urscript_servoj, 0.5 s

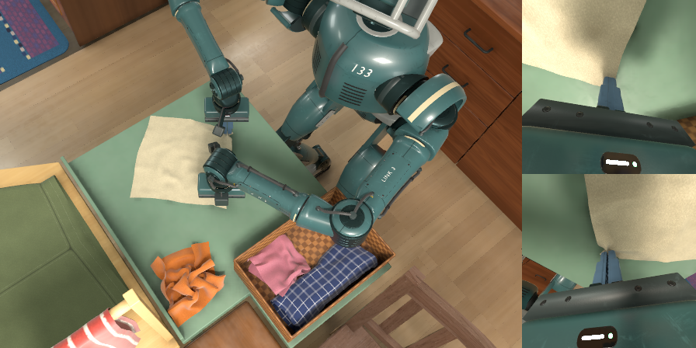R joints 103 40 -112 124 -89 74 28, 353 -131 21, 0 0 -100, 82 -58 0, 1. L joints 86 17 -92 85 87 -86 -59, 483 29 13, 0 -1 -100, -80 60 -1, 0. Torso joints 248. Base. Camera 734 437 1212, -28 -31 -91, -79 61 4
servoj([1.8062, 0.6947, -1.9527, 2.1708, -1.5512, 1.2830, 0.4859]) # right
rq_move(252) # right
servoj([1.5021, 0.2970, -1.6082, 1.4805, 1.5108, -1.4981, -1.0241]) # left
rq_move(255) # left
set_torso([0.248])
set_base([0.000, 0.000, 0.0000])

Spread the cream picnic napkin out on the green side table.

servoj([1.7929, 0.6247, -1.9364, 2.2093, -1.5608, 1.2789, 0.5967]) # right
rq_move(255) # right
servoj([1.4963, 0.3922, -1.6100, 1.6190, 1.5034, -1.5026, -0.9804]) # left
